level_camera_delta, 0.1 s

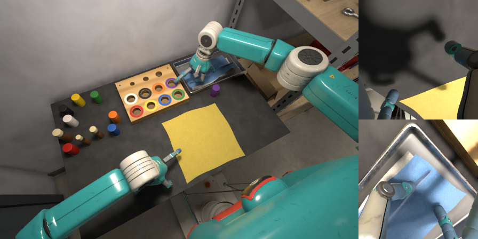R 95 612 477, -12 99 -5, -44 -1 90, 41, tips 0 -14 123, 101 0 103, 0 41 123, -96 0 108. L -47 611 74, 13 98 12, -68 1 73, 89, tips 0 52 123, 101 0 103, 0 -51 124, -98 0 107. Base. Camera 642, 3 91 40, 100 -4 0

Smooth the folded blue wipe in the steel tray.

R499501500500500500501t500500500i499500501m500500500r499500499 L500500500500500500499t500499500i500500500m500501500r500500499
